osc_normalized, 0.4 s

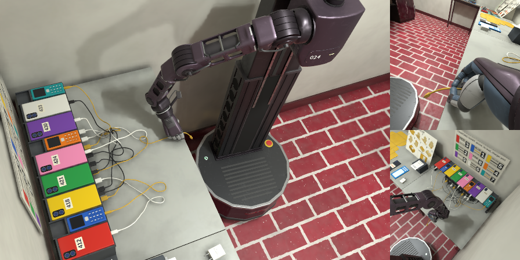R 54 -422 4, -1 42 -91, 100 2 0, 0, tips 14 32 91, 16 43 92, 6 36 62, -8 34 55, -18 33 50. Base. Camera 850 -816 1450, -47 26 -84, 31 94 12

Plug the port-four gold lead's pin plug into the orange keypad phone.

[0.020, -0.013, 0.227, -0.008, -0.001, -0.147, 1.00, 0.000, 0.000, 0.000, 0.002, -0.010, -0.006, 0.000, 0.000, -0.017, 0.000, 0.000, -0.018, 0.000, 0.000, -0.017, 0.000, 0.000, 0.000]
